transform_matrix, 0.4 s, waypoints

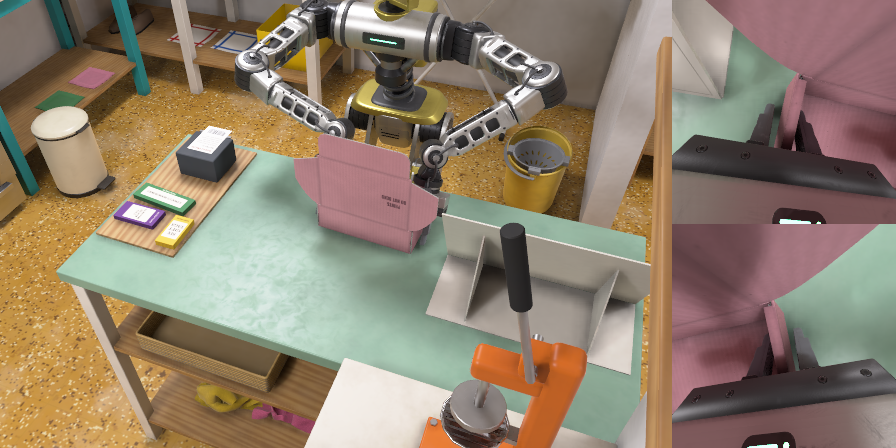R 505 -8 21, 44 -2 -90, -5 -100 0, 28. L 513 232 20, 44 -1 -90, -3 -100 -1, 28. Base. Camera 1539 475 1062, -66 -29 -69, -38 92 -2
right matrix: 0.899 -0.048 0.435 0.505 -0.045 -0.999 -0.018 -0.008 0.435 -0.004 -0.900 0.021; gripper: 0.028
left matrix: 0.899 -0.034 0.436 0.513 -0.034 -0.999 -0.009 0.232 0.436 -0.007 -0.900 0.020; gripper: 0.028
base: 0.000 0.000 0.000

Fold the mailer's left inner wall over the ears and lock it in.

right matrix: 0.895 -0.039 0.445 0.484 -0.035 -0.999 -0.016 -0.010 0.445 -0.001 -0.895 0.096
left matrix: 0.898 -0.033 0.439 0.491 -0.030 -0.999 -0.014 0.233 0.439 -0.001 -0.898 0.096
base: 0.000 0.000 -0.001
